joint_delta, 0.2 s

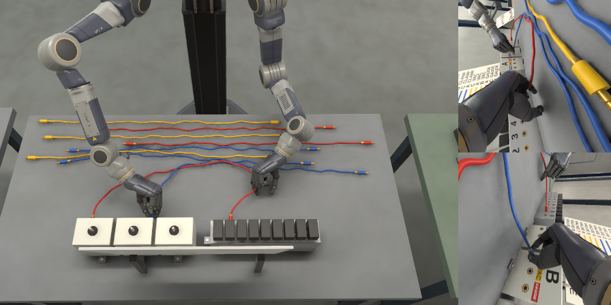R joints 29 93 -141 63 51 26 -6, 673 -149 53, 74 7 -67, -4 100 5, 1, tips 14 36 124, 16 58 126, 7 44 66, -10 42 59, -22 41 53. L joints 28 19 -15 83 55 -68 -119, 584 204 17, 73 3 -68, -7 100 -4, 18, tips 15 -24 124, 15 -70 126, 6 -44 74, -10 -40 66, -21 -39 59. Torso joints 606. Base. Camera 1076 81 1202, -47 1 -88, 1 100 0

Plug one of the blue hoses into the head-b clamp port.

R467520453467484541585499t500508498i502490497m500500500r499500499l500500500 L501500501500500499500499t500500500i500503500m500500500r500500500l500500499 B500500500
